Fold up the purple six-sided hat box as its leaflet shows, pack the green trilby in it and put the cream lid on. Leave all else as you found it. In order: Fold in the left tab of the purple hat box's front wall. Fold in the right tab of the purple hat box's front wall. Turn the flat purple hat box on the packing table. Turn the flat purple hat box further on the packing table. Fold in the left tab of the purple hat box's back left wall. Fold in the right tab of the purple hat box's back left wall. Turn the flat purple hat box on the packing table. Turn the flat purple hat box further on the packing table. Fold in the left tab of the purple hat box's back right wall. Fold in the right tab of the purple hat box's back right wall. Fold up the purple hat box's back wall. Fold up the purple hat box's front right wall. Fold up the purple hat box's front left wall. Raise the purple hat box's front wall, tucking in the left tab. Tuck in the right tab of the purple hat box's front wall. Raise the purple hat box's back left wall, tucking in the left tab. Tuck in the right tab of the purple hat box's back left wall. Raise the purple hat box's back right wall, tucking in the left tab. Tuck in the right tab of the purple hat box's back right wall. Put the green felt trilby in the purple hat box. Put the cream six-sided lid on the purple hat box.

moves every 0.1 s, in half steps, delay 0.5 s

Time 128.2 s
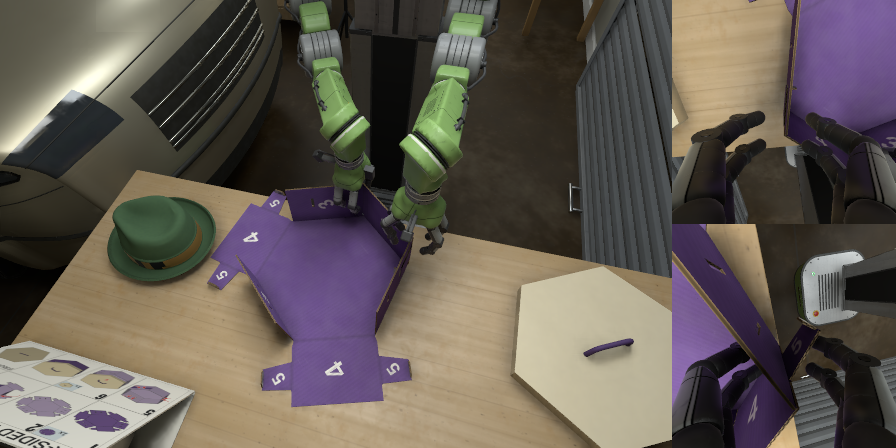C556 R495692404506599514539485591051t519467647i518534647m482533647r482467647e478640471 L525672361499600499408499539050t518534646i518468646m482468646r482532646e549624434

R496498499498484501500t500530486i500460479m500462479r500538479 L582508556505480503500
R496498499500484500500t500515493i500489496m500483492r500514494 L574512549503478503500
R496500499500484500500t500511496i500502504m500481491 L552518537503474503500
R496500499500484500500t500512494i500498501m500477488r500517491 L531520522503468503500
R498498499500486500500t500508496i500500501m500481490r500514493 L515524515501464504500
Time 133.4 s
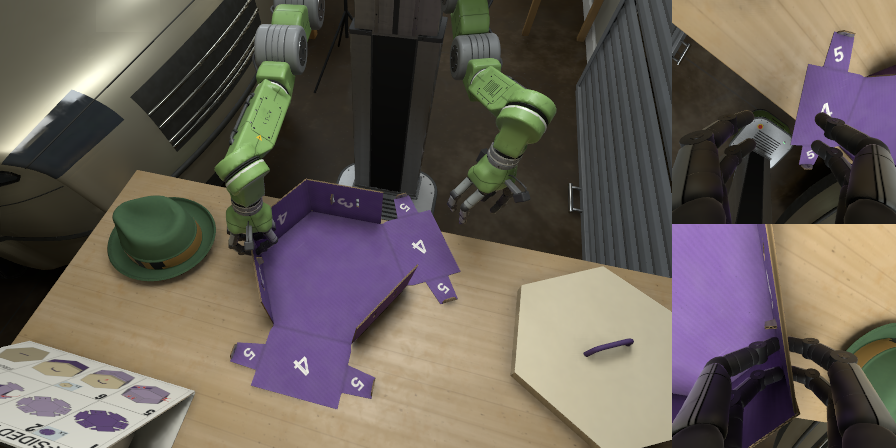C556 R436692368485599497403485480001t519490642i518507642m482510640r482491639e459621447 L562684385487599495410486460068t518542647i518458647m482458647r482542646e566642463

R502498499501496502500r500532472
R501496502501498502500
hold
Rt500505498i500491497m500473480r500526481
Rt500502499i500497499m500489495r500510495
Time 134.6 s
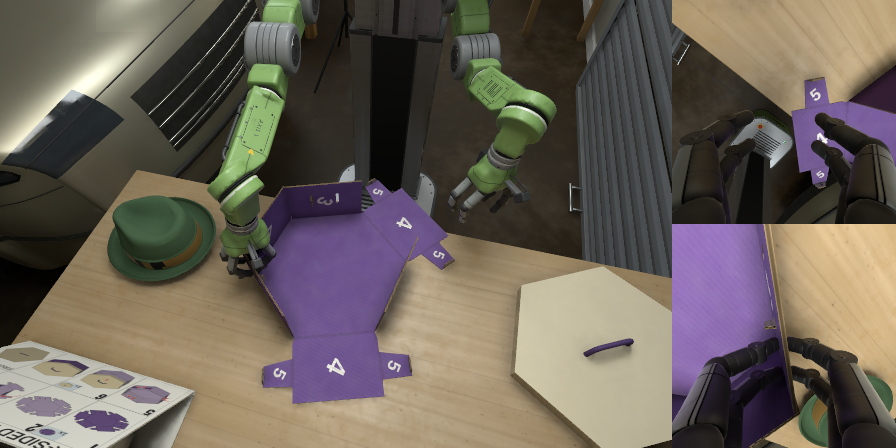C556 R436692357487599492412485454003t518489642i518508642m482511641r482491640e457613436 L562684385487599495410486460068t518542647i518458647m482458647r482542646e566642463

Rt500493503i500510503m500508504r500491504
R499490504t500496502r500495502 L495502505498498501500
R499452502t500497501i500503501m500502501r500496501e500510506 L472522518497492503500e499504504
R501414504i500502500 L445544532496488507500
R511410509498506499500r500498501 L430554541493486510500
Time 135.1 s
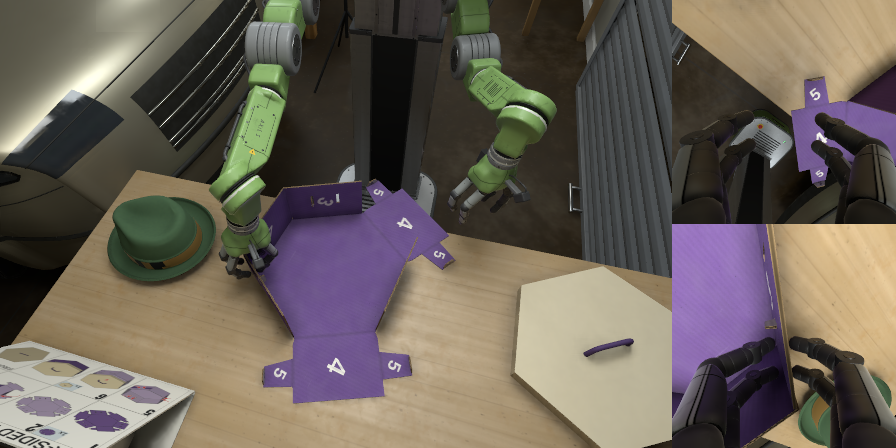C556 R437692357486599493413484454018t518482643i518516643m482518642r482484642e458613436 L562684385487599495410486460068t518542647i518458647m482458647r482542646e566642463

R523428514495514497500i500501500 L429554541493486512500
R535460519491524496500 L430554541493484512500
R547484520487532498500 L435552535493486512500
R554500522486536496500 L460532522496492507500
R554502522486536496500
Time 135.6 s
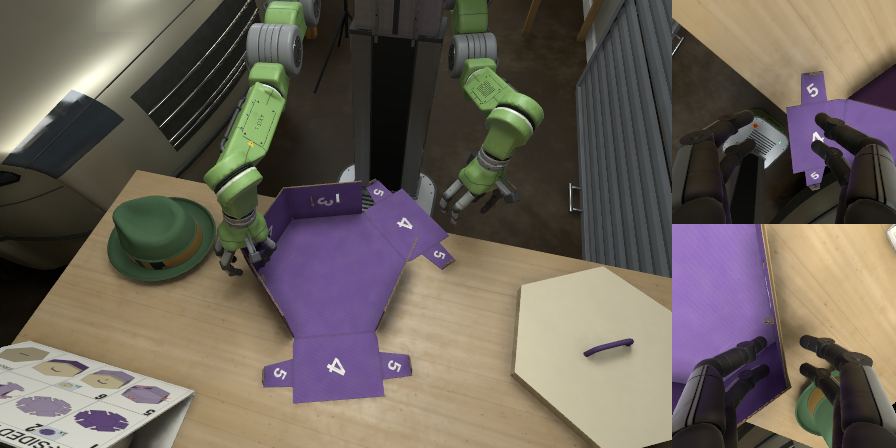C556 R437683357486599492413484454036t518473647i518526646m482526646r482474646e458614438 L556689388485599493412483455068t518542647i518458647m482458647r482542646e565645468

R552502523486534496500 L499500502
R552502523486534496500
R552502523484536496500 L501498502
R554500522484536496500
R554502522486534496500
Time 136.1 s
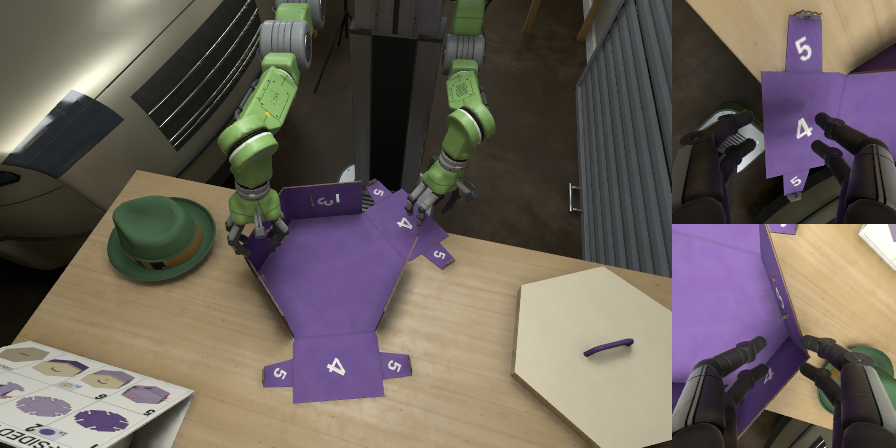C556 R446673361486598485404483477037t518473647i518527646m482527646r482473647e463619446 L539702397477596485420473447068t518542647i518458647m482458647r482542646e565654481

R550508521486532496500
R529542515491520496500
R510580505
R501600502
R498598501500500500500
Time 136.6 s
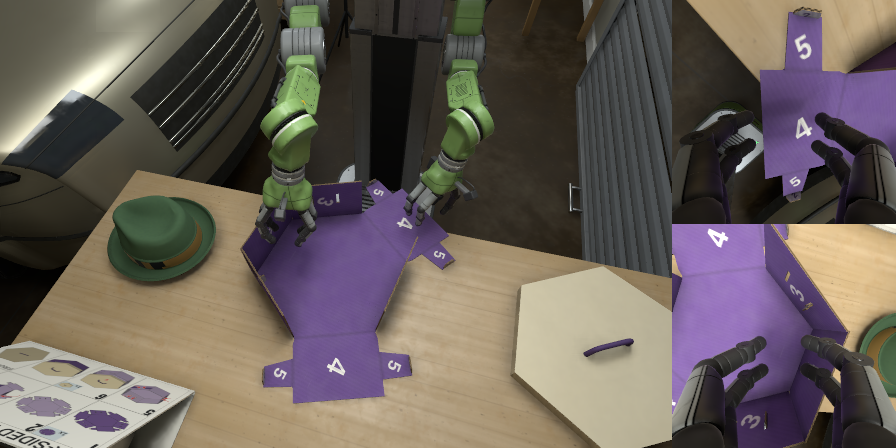C556 R460674366484596476402486511037t518473647i518527646m482527646r482473647e470629456 L539702397477596485420473447068t518542647i518458647m482458647r482542646e565654482

R499596502
R499590504
R501566504
R501540502
R498516501
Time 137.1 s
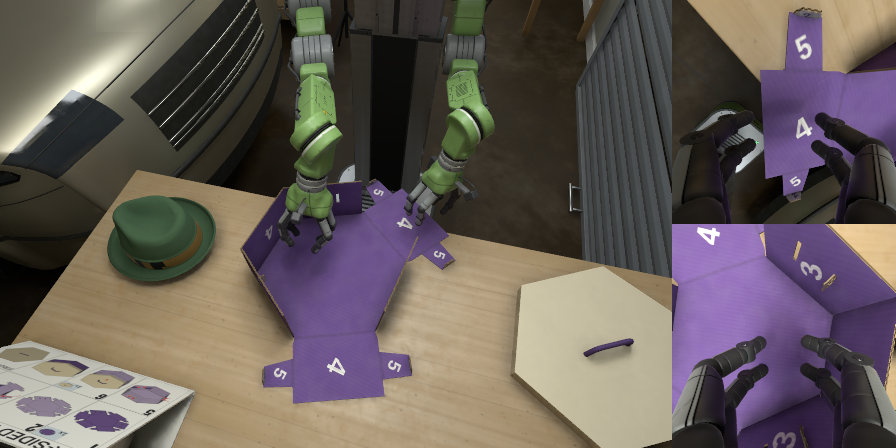C556 R467688368482595473404489527037t518473647i518527646m482527646r482473647e473638462 L539702397477596485420473447068t518542647i518458647m482458647r482542646e565654481

hold
hold
R497510503
Rr500498502
Rr500497502
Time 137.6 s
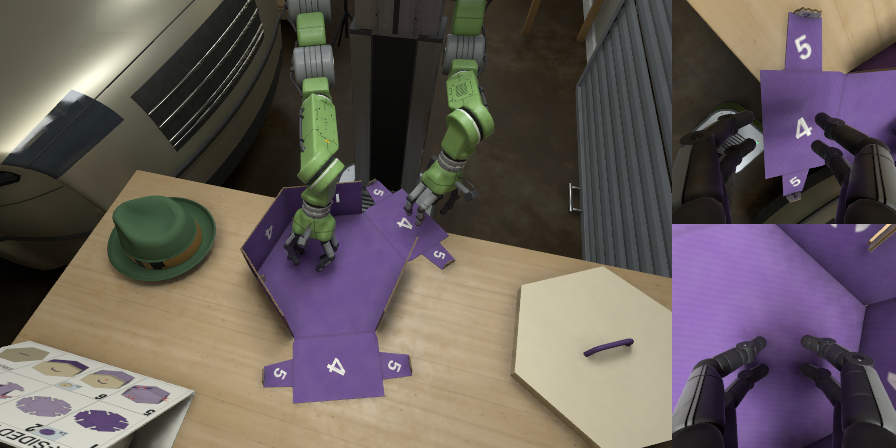C556 R468708368482595473404489528037t518473647i518527646m482527646r482474646e473644462 L539702397477596485420473447068t518542647i518458647m482458647r482542646e565654482

L498500501
Rr500496502 L498500499
hold
Rr500496503
Rr500495503
hold
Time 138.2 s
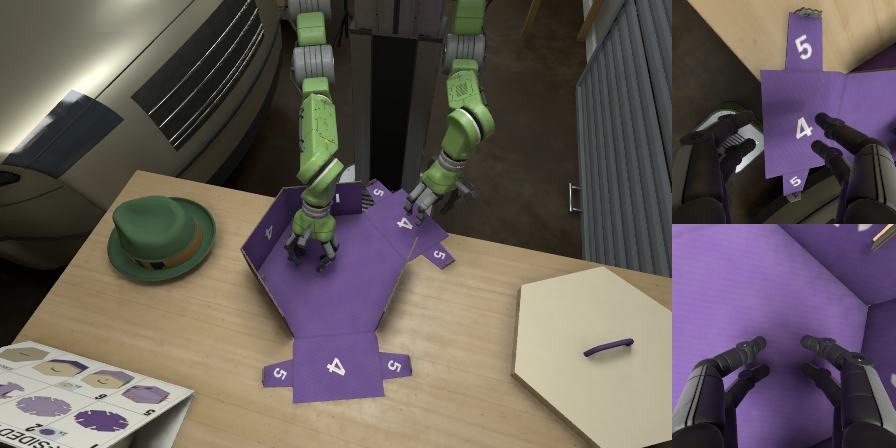C556 R468708368483595473404490527037t518473647i518527646m482527646r482475645e473644462 L539702397477596485420473447068t518542647i518458647m482458647r482542646e565654481

L498510501499498502500
L500526500496498507500
Rr500494503 L501538502492500509500
L501542502492500509500
L493534496494498508500
Rr500493502 L475516484
Rr500493502 L467486480
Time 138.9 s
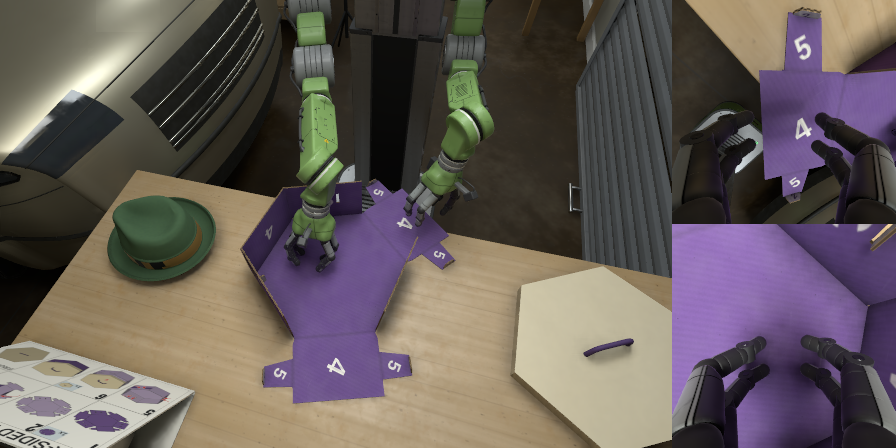C556 R468708368483595473404490527037t518473647i518527646m482527646r482474646e473644462 L539703396476596485420472446068t518542647i518458647m482458647r482542646e565654481

L477450484
Rr500492502 L479430485
Rr500492503 L476428480503502497500
L466438470506502492500
Rr500492503 L459448460509500487500i500502500m500502500
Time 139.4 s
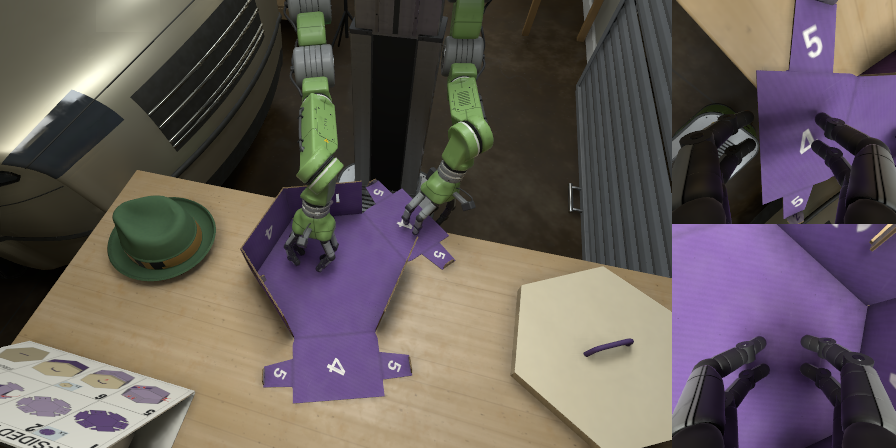C556 R468708368483595473404490527037t518473647i518527646m482527646r482474647e473644462 L537711395470593480423464447068t518542647i518458647m482458647r482542646e565657484

L457462450512500484500
L456474442513500480500
Rr500491502 L460486439514500477500i500502500m500503500
L467498435514500477500
L479506433513502480500
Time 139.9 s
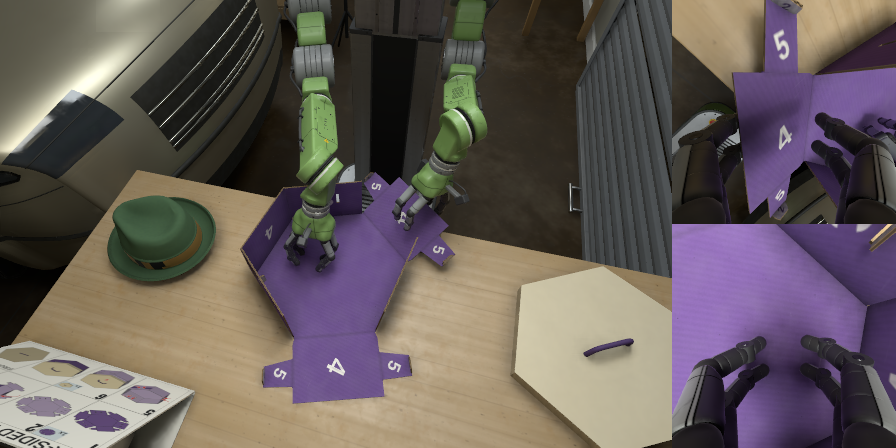C556 R467708368483595473404490527037t518473647i518527646m482527646r482474646e473644462 L530696389473594482422467447069t518542647i518457647m482457647r482542646e563654474

L493510433512502482500
Rr500491503 L499508446507506488500m500502499
L498500463501514496500
Rr500490503 L493496481498522499500
L490496493498528501500i500502500m500502500
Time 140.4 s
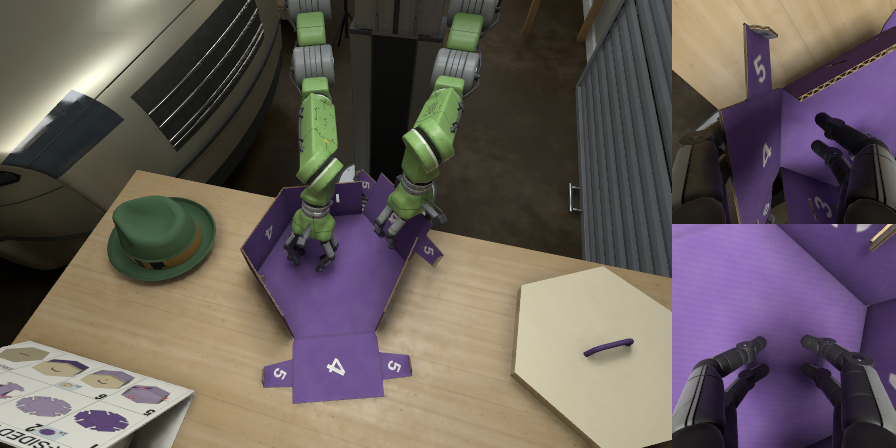C556 R467708368483595473404490527037t518473647i518527646m482527646r482474646e473644462 L520691374490599494418489444068t518542647i518458647m482458647r482542646e552644449

L489498499498530501500
L488498501498532501500
L488498501498532501500i500504500
L488498503498532501500i500505500m500501501
L490498507500532500500i500506500m500499501
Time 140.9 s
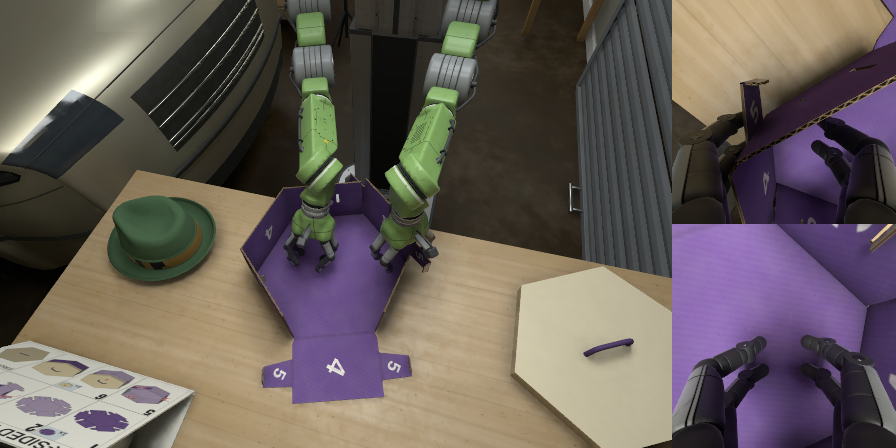C556 R467708368483595473404490527037t518473647i518527646m482527646r482474646e473644462 L519693362500600501412500452069t518542647i518457647m482459646r482542646e546635434

L491498511500532500500
R500512506 L491498511500532500500i500508499m500499500
L491498511500532500500
Rr500489502 L493498512501532502500i500509499
L493498512501532502500i500509499
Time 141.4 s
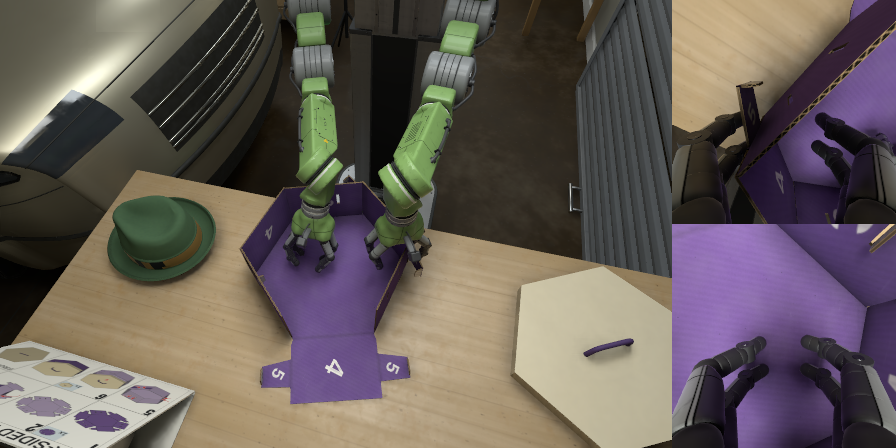C556 R467707368482595472404490527037t518473647i518527646m482527646r482473647e473644462 L517693362500600500402500479071t518542647i518455647m482460646r482542646e545634434

L494498514500532500500
L494498514500532500500i500509500
Rr500488503 L495498512500526500500i500509500
Li500510500
Li500512499
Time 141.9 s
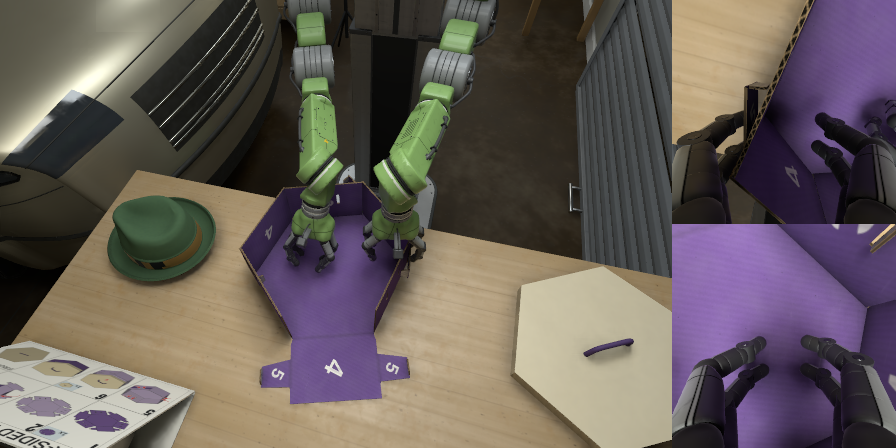C556 R467707368482595472404490528037t518473647i518527646m482527646r482474647e473644462 L515693365500600500400500508070t518542647i518456646m482458647r482542646e545634436

hold
Li500513499
L505498503500510500500t500497500i500508500m500505500r500495500
Rr500487503 L523498500500524500500t500484498i500524497m500523496r500477497
L528498496500526500500t500474494i500536491m500536490r500464490
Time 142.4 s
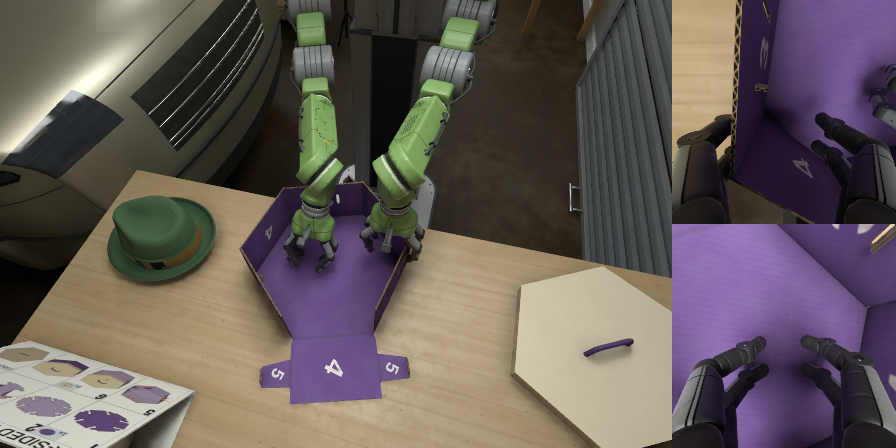C556 R467708368482594472404490528037t518473647i518527646m482527646r482474646e473644462 L515693367500600500405500530071t518542647i518455647m482458647r482542646e545634438

L516496491t500469489i500546483m500543482r500457482
R500488506t500494500i500506500m500506500r500481502 L502496491t500507502i500498501m500488503r500512503
R500446506t500489500i500512500m500512500r500471500 L495494491i500489503m500476507r500523507
R499408504t500484500i500516500m500516500r500474498 L498496492t500516506i500489504m500474507r500521507
R502392506t500487500i500514500m500513500r500494498 L502498493i500496501m500491502r500507502
R508400512i500508500m500508500r500504499 L504498493t500497500i500506499m500508499r500493499
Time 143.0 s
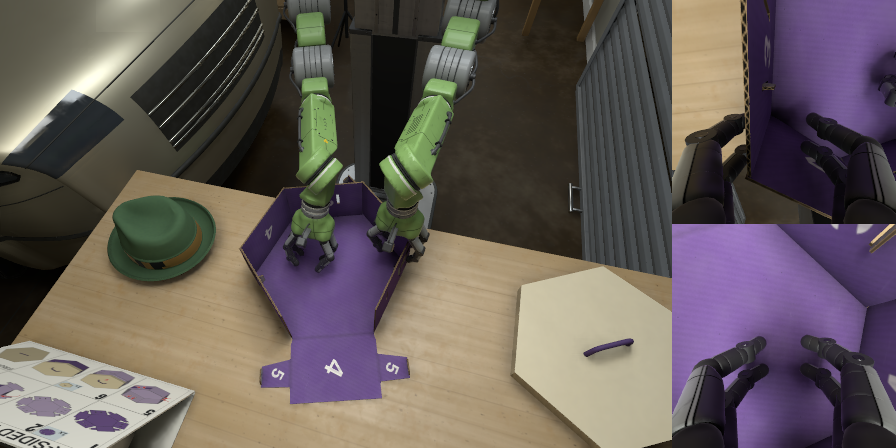C556 R467707368482594472404490528037t518473647i518527646m482527646r482473647e473644462 L519693367500600500409500542042t518526645i518468646m482478644r482521643e547634438

R516412520r500508500 L504498493t500485496i500524493m500528492r500474493
R519434524502510499500 L504498493t500496500i500505500m500504499r500496500
R516458520505524496500 L505498495t500501501i500499501m500499501r500501501
R514478519507534494500 L506500498t500494499i500508499m500508499r500492498
R513482517507536494500 L504500501t500499501i500500501m500500501r500499501
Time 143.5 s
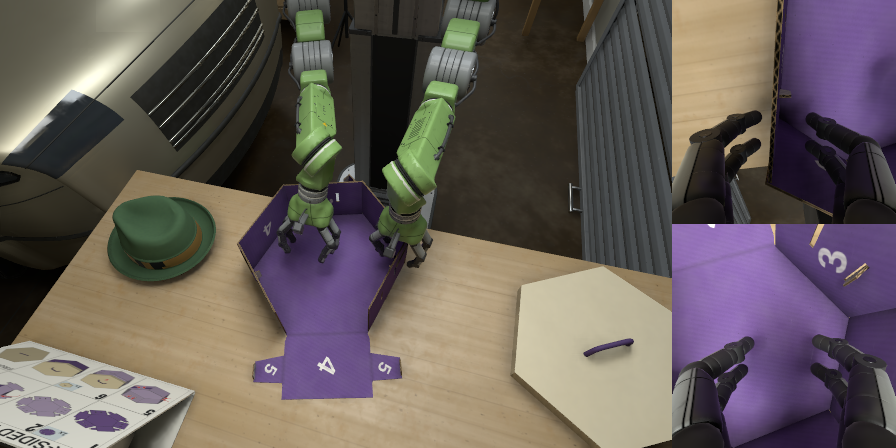C556 R467692369482594473404490527068t518457647i518542647m482541646r482447647e473640463 L519692363500600500410500543048t518531647i518467647m482464648r482534648e547632436

R514484519505536495500 L504500501t500497501i500502501m500503501r500498501
R514486521504536493500 L506500500t500497499i500505499m500505499r500496499
R517488524504536493500 Lt500486495i500520492m500521492r500480492
R518488526505536495500 Lt500496501i500501501m500502501r500498501
R518492526505536495500 L501498502t500500502i500498503m500498503r500506503
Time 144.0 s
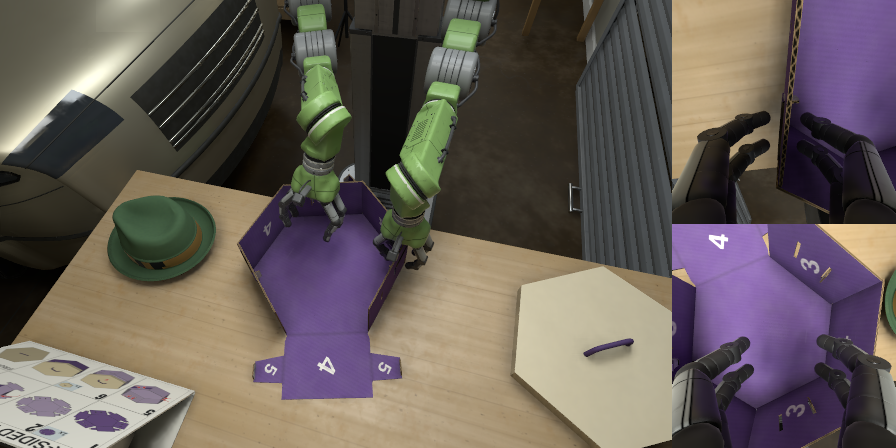C556 R471677374480595477409491541074t518455647i518545646m482545646r482454647e475635463 L520692361500600500410500543029t518524646i518479646m482478646r482522646e547632434

R520494526507536494500 Lt500501501i500500501m500501501r500499501
R520494527507536494500 Lt500483492i500526487m500525487r500474487
R520494527504536493500 Lt500471483i500541472m500540472r500458472
R521496529504536493500 Lt500503502i500495503m500497502r500503502
R519494530505536495500 Lt500491497i500511495m500514494r500486494
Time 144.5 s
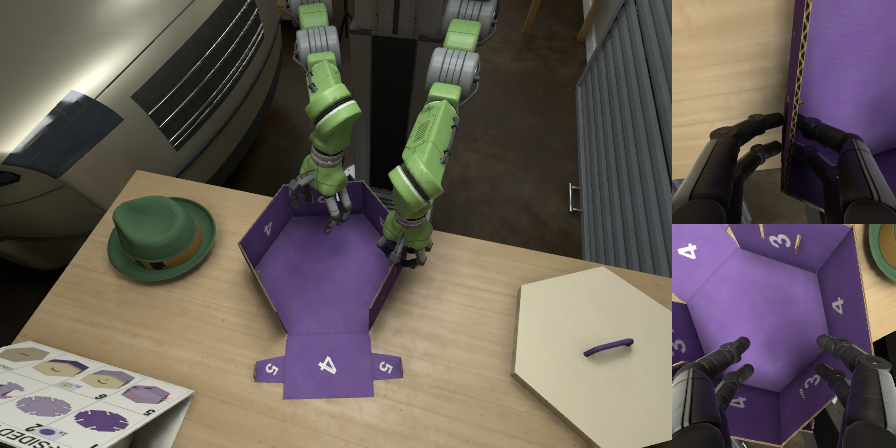C556 R476674379480597487427494568074t518455647i518545646m482545646r482455647e477632462 L521693361500600500410500543005t518513644i518492643m482490643r482510643e547632434

R519494530505536495500 Lt501479489i500528482m500531481r500469481
R520496527504536493500e501484502 Lt501470480i500539469m500541468r500459468e499508498
R520494527506536492500e499480504 Li500538470r500460469
R519494530507536494500e499482504 Le499500496
R519496530505536495500e500486508 Lt500472482r500461470e499500496
